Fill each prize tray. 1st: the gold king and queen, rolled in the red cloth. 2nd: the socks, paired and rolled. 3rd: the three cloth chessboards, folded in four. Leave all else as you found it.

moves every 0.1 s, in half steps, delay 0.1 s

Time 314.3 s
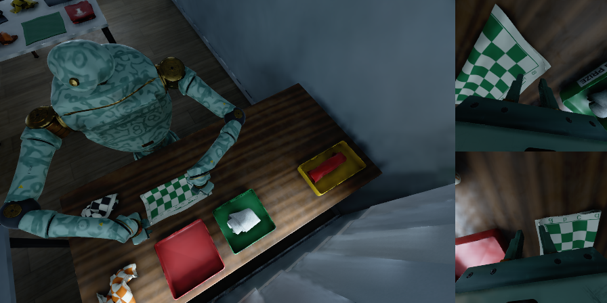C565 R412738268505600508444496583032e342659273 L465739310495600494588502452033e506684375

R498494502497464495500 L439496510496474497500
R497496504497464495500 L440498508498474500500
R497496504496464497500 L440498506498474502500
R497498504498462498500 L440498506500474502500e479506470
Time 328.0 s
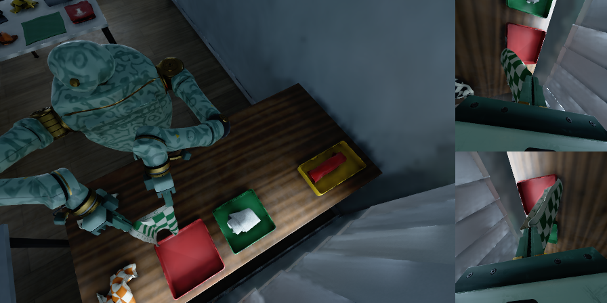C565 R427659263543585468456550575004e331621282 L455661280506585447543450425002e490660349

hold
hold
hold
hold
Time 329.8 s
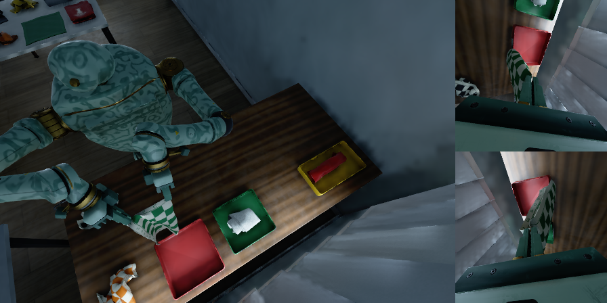C565 R424662270541587472455546577004e329621282 L452663286504587450545454423002e494657352

R479518539507500505500 L485516542509500506500e514498513
R484526534507502505500 L488526535508500503500
R490534525505502505500 L494536525508500503500
R496536512504500503500 L500538512
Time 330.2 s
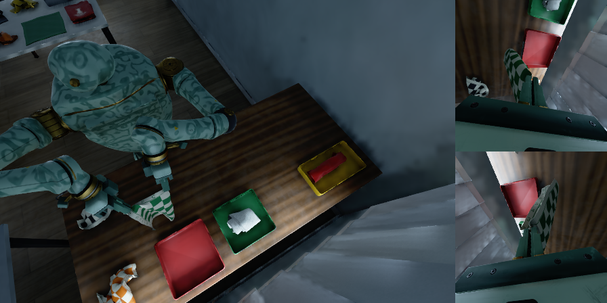C565 R420667278538590477454540579004e328621282 L448668294501589455546459421002e497659354

R502530500 L506530501
R509520483498500500500 L515518484498500498500
R517510468494500497500 L523508469495500495500
R521506459490502496500 L527506462493498495500e485532491
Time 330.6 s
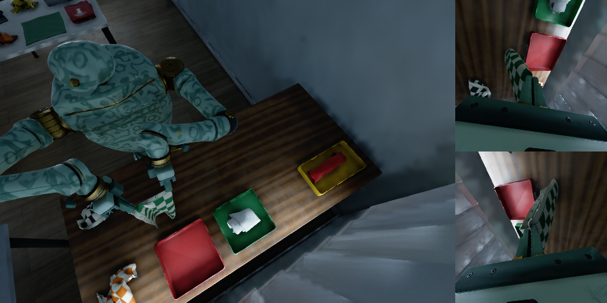C565 R422672276538589477454540579004e329624280 L450673292501590456546460421002e496664355

R521504459490502496500 L527504460491498494500
R521502459490500496500 L527504460491500492500
R521504459490500496500 L527504460491500492500
R523506459491502494500 L529506460491498494500
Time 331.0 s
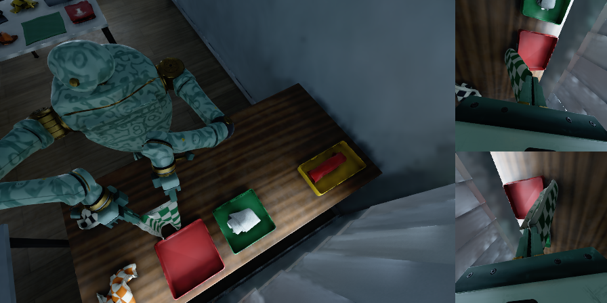C565 R427673267541587472455546576004e333626279 L455674284504587451544454423002e492671352

R521508461491502494500 L527510462491498494500e479536490
R520514463490502496500 L526516464491498492500e477540492
R518520463490500496500 L524520466491500492500e478538496
R518522463491500494500 L524520466491500494500e480536499
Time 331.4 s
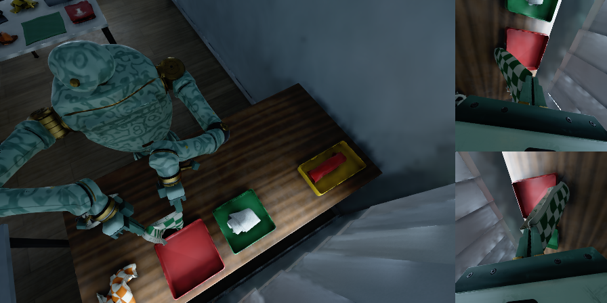C565 R432675260543584467457551574004e335628278 L460677276507584446543449426002e489676351

R518524465491502494500 L524522466491498494500
R518524465490502496500 L524524466491498494500
R516524464490500496500 L524526466491500492500
R516528468493500495500e511516494 L523528469491500492500
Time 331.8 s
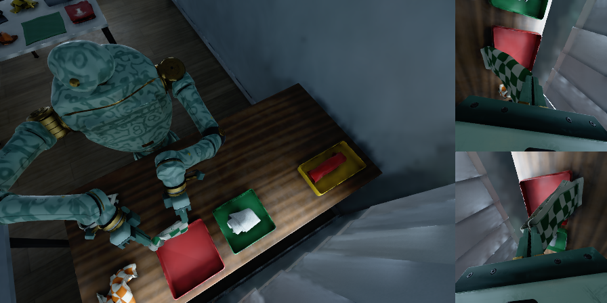C565 R436680253546580462459557571004e338632277 L464681269509580441542443429002e485683351

R513532470493502495500 L521532473493498495500
R513534470490502496500 L521534473493498495500
R513532470490502496500 L521534473491500494500
R513534472490500496500 L520534475491500494500
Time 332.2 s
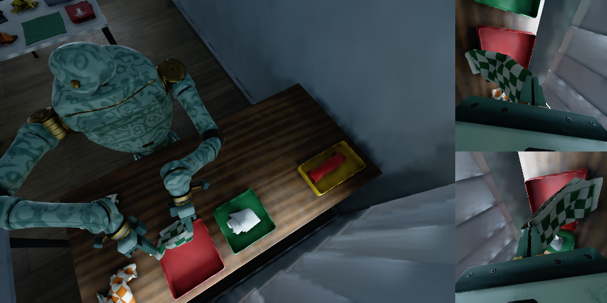C565 R440687246549576458461562568004e341636275 L468688262512576437539438432002e484687351

R513532474492500497500 L520532475493498495500
R507520483494502497500 L515522484
hold
hold
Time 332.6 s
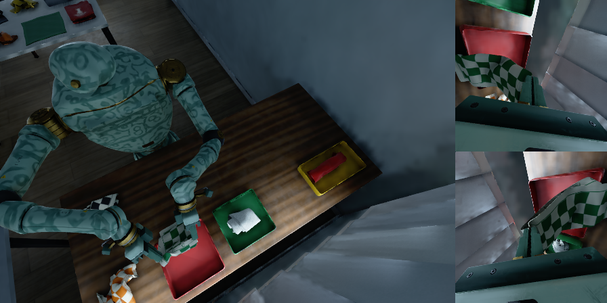C565 R443693241551573454463567564004e343641274 L471694257514573433538434435002e484690353

hold
hold
hold
hold
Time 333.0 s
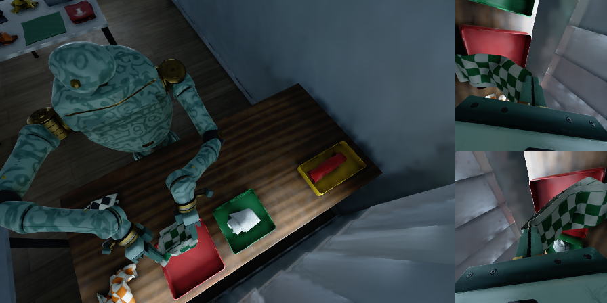C565 R443693241551573454463567564004e343641274 L471694257514573433538433436002e484690353

hold
hold
R487492514504500503500 L495492519504500501500
R478484533507500505500 L486484536508500501500
R475478542509502508500 L481482543510498504500
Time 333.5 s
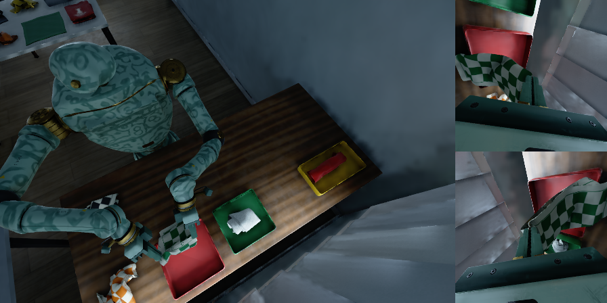C565 R441692244550574456462565566004e342640274 L469693260513574435538435434002e484690353

R475480540509502508500 L481482543512498504500
R477482541511500506500 L483482544512500504500
R475480540511500506500e487474506 L481482543511500506500
R475480540511502508500 L481482543511498506500
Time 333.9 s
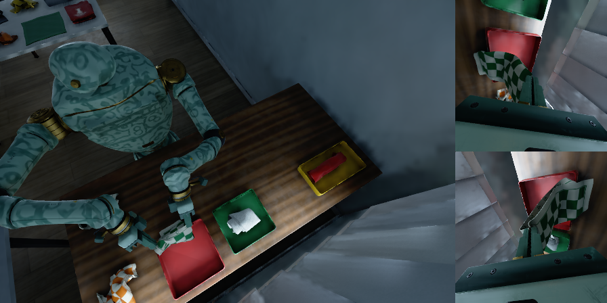C565 R436688253547580462459558571004e338635276 L464689269510579440541442430002e485689353

R475480542509502508500 L481480543512498504500e504486499
R475482540509500506500 L481482543512500504500
R477480541509500506500 L481482541512500504500
R477480543509500508500 L483482544512500504500
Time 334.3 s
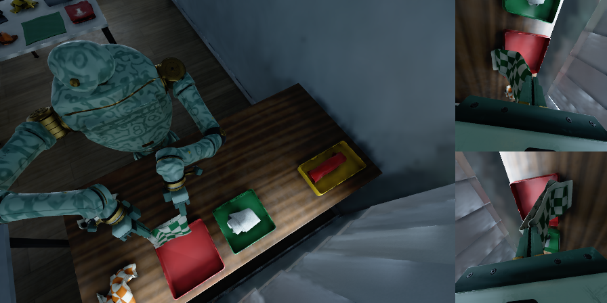C565 R432684261544583467457552574004e336632277 L460685277507583445543448426002e486687353

R477480543509500508500 L481482543511500506500
R477482541511502506500 L481482543511500506500
R475484542511502506500 L481484543511498506500e536446512
R474490544511500508500 L480490545511498506500
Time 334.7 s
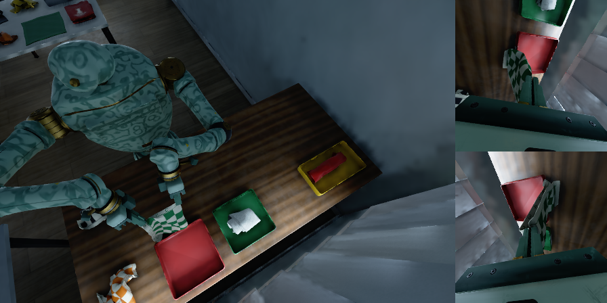C565 R427680271540588473455544578004e333628278 L455681287503588452545456423002e494676355

R476494545511500508500 L480494547513500506500
R474496544511500508500 L480498545513500506500
R475496540511500506500 L481498541511500506500
R484498526507500505500e495490505 L489498529508500503500
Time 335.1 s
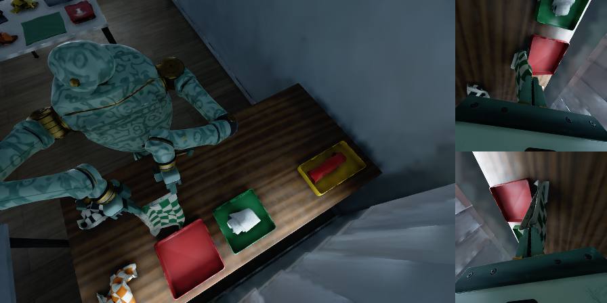C565 R422679280536591480453536581004e330627279 L450681296499591459547464419002e498669357

hold
R498500502 L502500502
hold
hold
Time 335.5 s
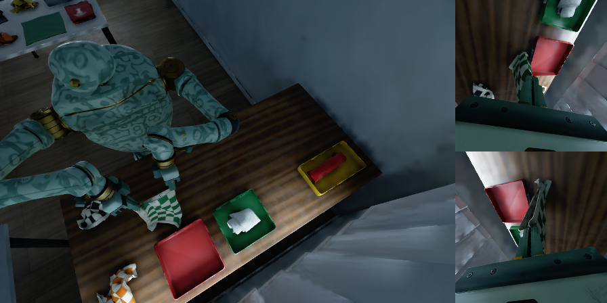C565 R422679281535592482453534581004e331626279 L450681297498592460547465419002e499668357

hold
hold
hold
hold
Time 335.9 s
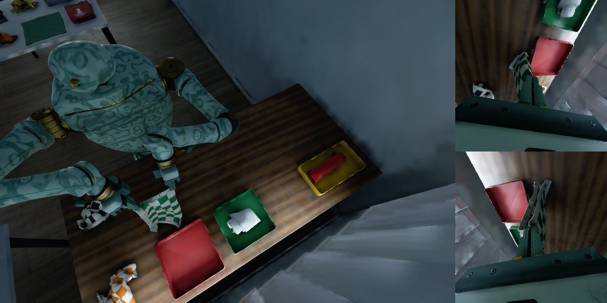C565 R422679281535592482453534581004e331626279 L450681297498592460547465419002e499668357

hold
hold
hold
hold
